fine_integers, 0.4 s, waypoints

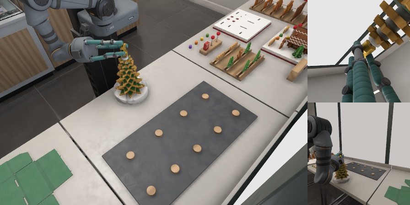R 467 -183 250, 83 52 21, 8 25 -96, 30. Base. Camera 1044 -551 725, -48 43 -77, 70 72 -3
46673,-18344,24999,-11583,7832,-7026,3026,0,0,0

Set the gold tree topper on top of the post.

46675,-18244,24999,-11503,7855,-6987,4546,0,-2,0
